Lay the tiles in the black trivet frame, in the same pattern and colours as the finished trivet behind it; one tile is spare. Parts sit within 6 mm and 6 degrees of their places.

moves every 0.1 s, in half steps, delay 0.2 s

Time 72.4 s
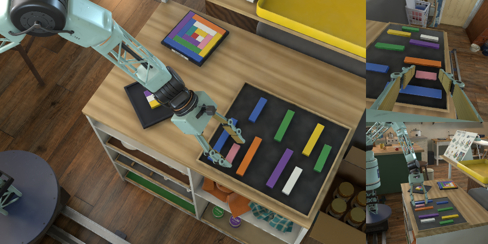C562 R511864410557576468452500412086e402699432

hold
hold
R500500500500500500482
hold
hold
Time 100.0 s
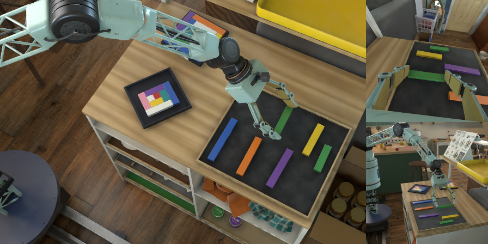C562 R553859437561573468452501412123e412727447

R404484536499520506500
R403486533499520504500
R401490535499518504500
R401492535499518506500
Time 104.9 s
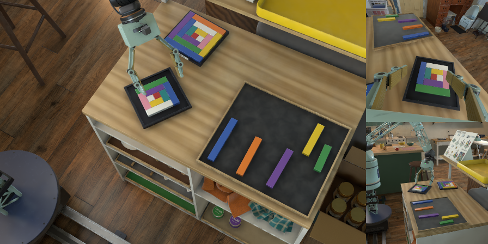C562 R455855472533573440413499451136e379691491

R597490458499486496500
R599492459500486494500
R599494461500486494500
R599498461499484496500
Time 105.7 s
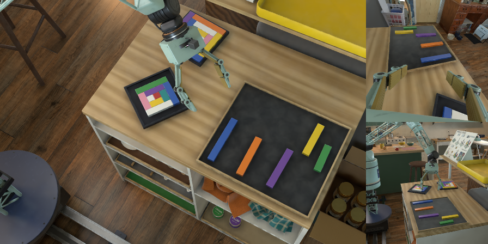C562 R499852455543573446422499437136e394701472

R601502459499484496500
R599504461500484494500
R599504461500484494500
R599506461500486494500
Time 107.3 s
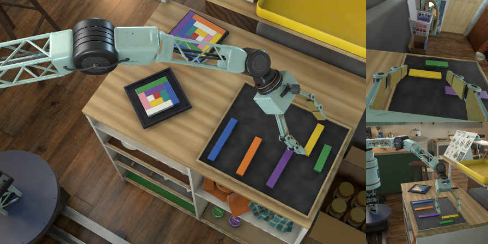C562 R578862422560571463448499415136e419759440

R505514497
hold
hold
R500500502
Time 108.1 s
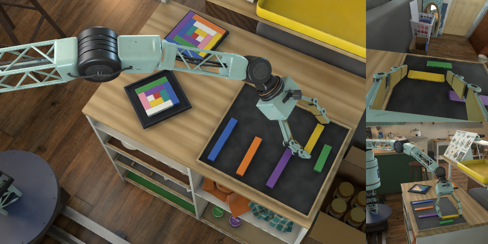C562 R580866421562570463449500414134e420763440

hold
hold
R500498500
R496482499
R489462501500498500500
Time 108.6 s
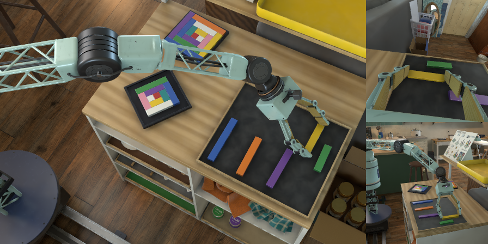C562 R580866421562570463449500414123e420762440

R469458507500496500500
R450466512501492502500
R439472514501490504500
R428476515501490504500
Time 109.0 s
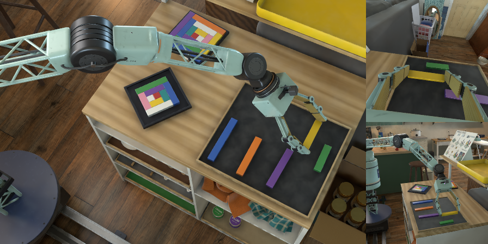C562 R576859422564568465451501413123e418751440

R418480516501488504500
R415484518501486504500
R418490516500488506500
R422496514500488506500
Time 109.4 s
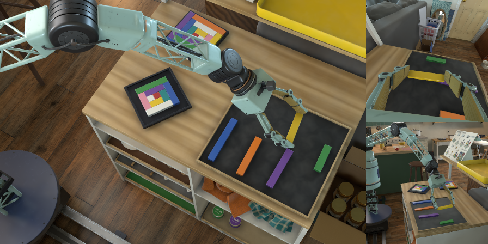C562 R558854427569567473463501407123e411720439

R424494514499488506500
R427496513499488504500
R428498515501490504500
R426498514501488504500
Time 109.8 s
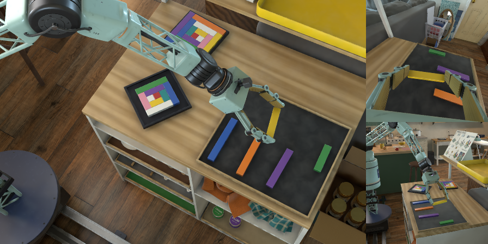C562 R542852431570568480472500404123e405706439

R424498516499486504500
R422498515500486502500
R415500520501486502500
R406498522501484502500
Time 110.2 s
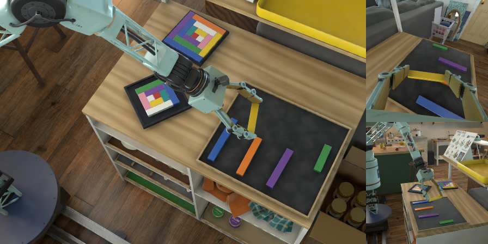C562 R525852435572569487482500402123e399695438

R402500523499482504500
R399502524499480504500
R399502526500480502500
R399502526501480502500
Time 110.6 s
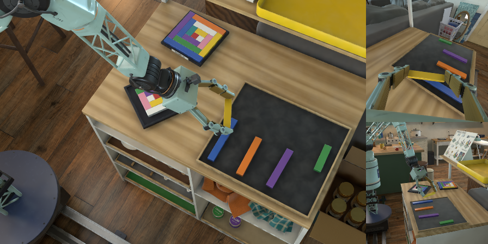C562 R502852441572569497496500400123e393686437

R401504527501480502500
R399506524501480502500
R399508526501478502500
R399506526501478502500
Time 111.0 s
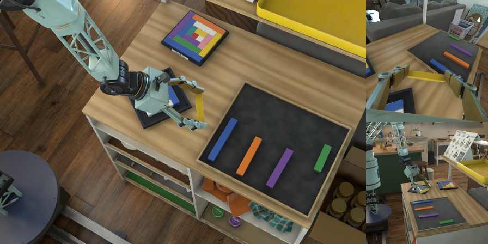C562 R482852446572569506509500400123e390681437

R399508526501480502500
R399510526500480502500
R401510527500478500500
R401512525502478500500
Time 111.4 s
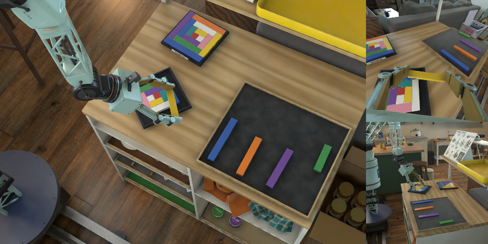C562 R455854452570569517525499403123e388677436

R405516524502480500500
R412516523502480500500
R432512518501484502500
R458508510501490502500
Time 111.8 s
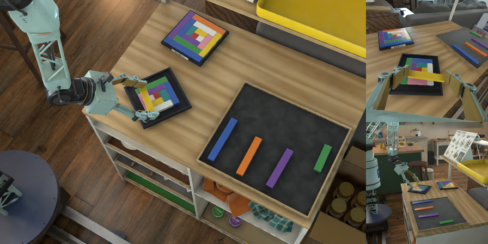C562 R433857458567569527539499408123e390681436

R482506506502494500500
R498504501500496500500
hold
hold
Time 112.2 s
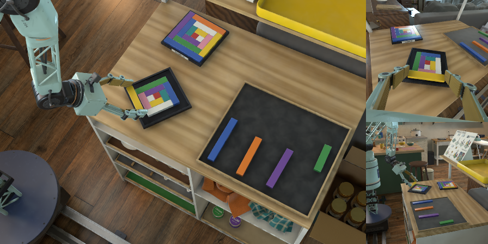C562 R427858459565570531543500410123e392683435

R502514499
R502528499
R504528499500500498500
R502516500
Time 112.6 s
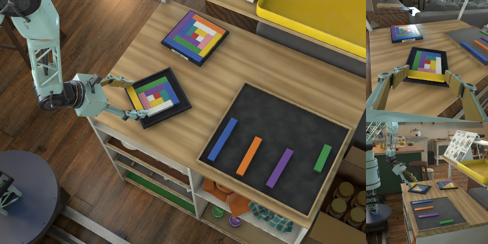C562 R427860459564570531544500410123e392683435

R503508503
R507506504
R506506501
R502508500
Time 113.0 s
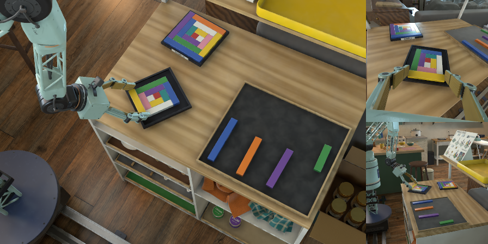C562 R428864460565569531544500410123e396689435

R502510500
R500510500
R500506500
hold
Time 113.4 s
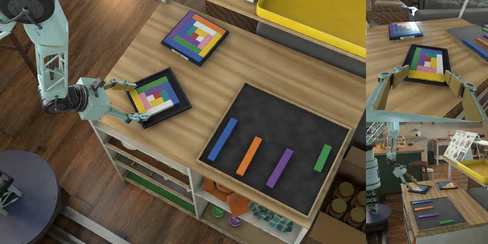C562 R428866459565569531544500410123e397691435

hold
R500502500500500500510
R500502500500500500507
hold
hold
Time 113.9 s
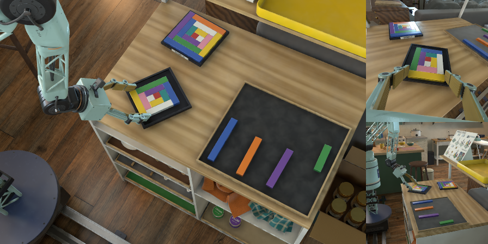C562 R428866459565569532544500410129e398692435

R502488499
R504470499
R521456489500506502500
R552452472500514502500
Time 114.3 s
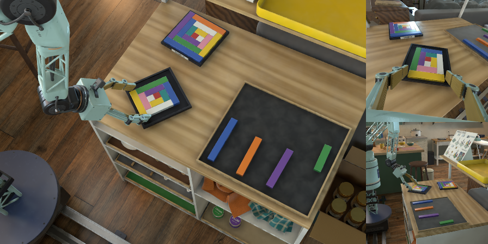C562 R429864459565569532544500410131e396688435

R577458457500520502530
R588470452499526504500
R595478450500530502500
R596486448498530501500
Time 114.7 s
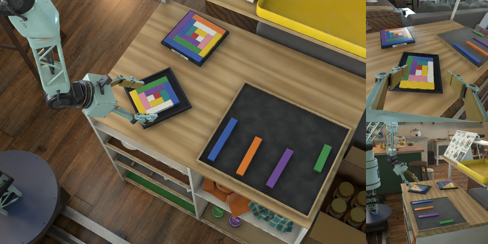C562 R439856454567570526536501407131e389679433

R596490446498530501500
R596494448498530501500
R596498448498530501500
R596500448498530501500
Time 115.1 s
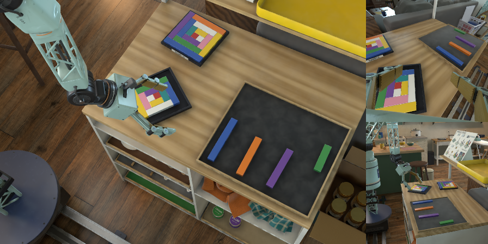C562 R463852441569571511513502401161e387675431

R596502448498530501500
R595504450498530501500
R595506452496530499500
R593508451496530499500
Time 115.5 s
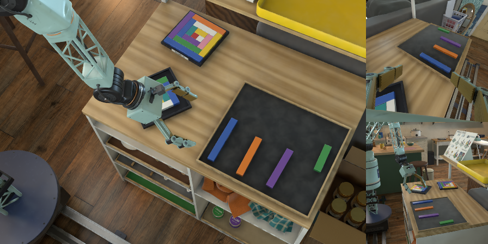C562 R484852430568573496492502400161e390679430

R588510452496528499500
R579512456498524500500
R574512461498522500500
R569512462498522500500
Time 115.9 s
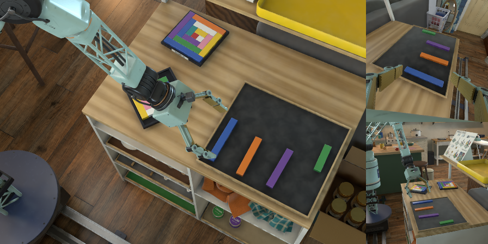C562 R504854419564574482471501404161e395688430

R566516465498522500500
R558516467496518499500
R545514476496514499500
R529508485499510498500
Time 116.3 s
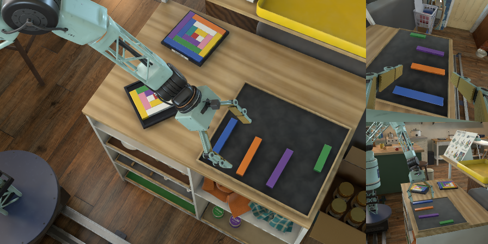C562 R517856412560575473458501409161e400695430

R512504493
R503502497
hold
hold
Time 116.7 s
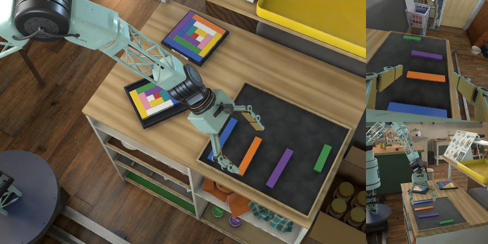C562 R524858408558575468451500413161e403701430

R505512497
R509524496
R512532495
R510528494
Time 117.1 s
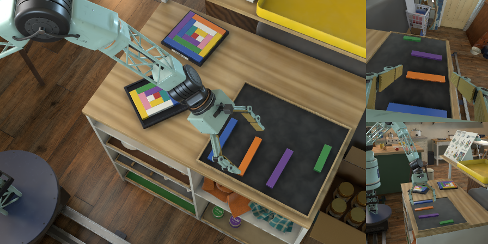C562 R525860408558575468451500413161e404704430

R507524496
R504516499
R502508500
hold
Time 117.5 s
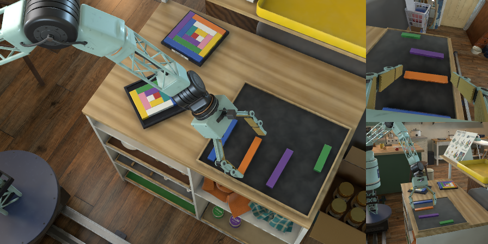C562 R527866407558575468451500413161e407709430

hold
hold
hold
R500500500498500500482
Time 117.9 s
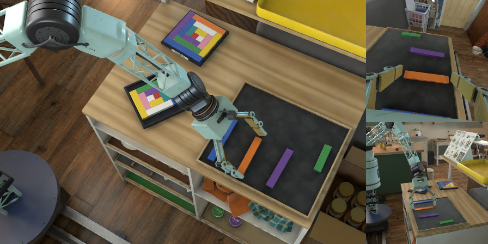C562 R527866407558575468451500413161e407709430

hold
R500500500500500500500
hold
R500498500
R500482500
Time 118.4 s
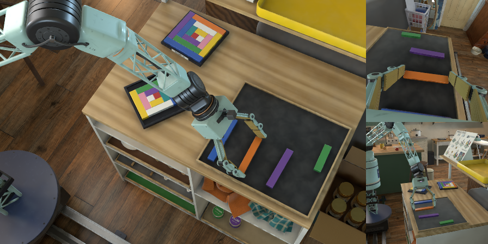C562 R527866407558574467451500413149e407709430

R493464502
R469452515500506500500
R447448530500512500500
R428458542500518502500
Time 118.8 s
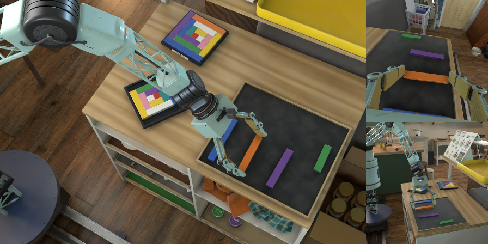C562 R526861407559574467451500413149e404703431

R417472543499522504500
R412486546499522504500
R410492547497522503500
R412494548497524503500
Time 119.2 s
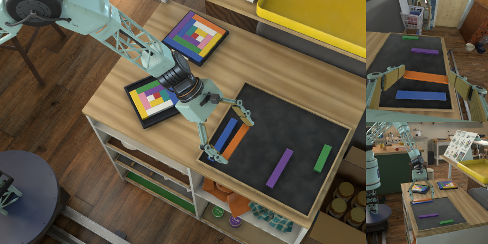C562 R510853416555574461441502419149e397692441

R412498548499524504500
R410502547499522504500
R410506547499522504500
R412508548499524504500
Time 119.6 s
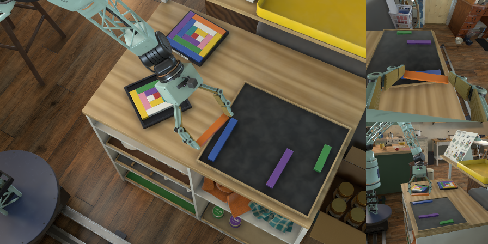C562 R491852427548574453429502430149e391687454

R412510548499524504500
R411514550499522504500
R412516548499522504500
R419518544499522504500
